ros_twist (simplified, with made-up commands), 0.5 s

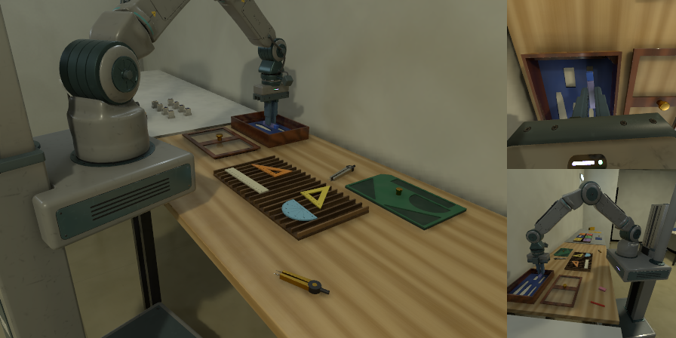R 645 79 65, -1 -1 -100, -98 19 1, 10. Base. Camera -284 -718 437, 67 63 -41, 69 -73 0

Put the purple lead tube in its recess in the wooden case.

twist: {linear: {x: 0.005, y: 0.002, z: -0.042}, angular: {x: 0.01, y: -0.01, z: -0.08}}
gripper: {position: 0.008}
cmd_vel: {linear: {x: 0.000, y: 0.000}, angular: {z: 0.000}}
